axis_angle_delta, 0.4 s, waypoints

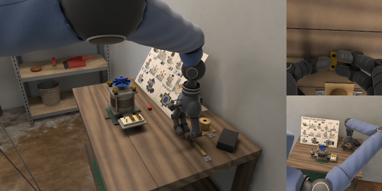R 848 -286 12, -1 0 -100, -6 100 0, 7, tips 0 -17 159, 15 12 160, -15 12 160. Base. Camera 481 -882 542, 28 84 -47, 95 -31 0

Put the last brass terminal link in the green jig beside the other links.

position: -0.7 0.4 1.7; rotation: 0.02 0.01 1.00 3.0; gripper: 0.0; thumb: 0.0 0.5 -0.3; index: 0.0 -0.4 -0.2; middle: 0.0 -0.4 -0.2
base: 0.0 0.0 0.0
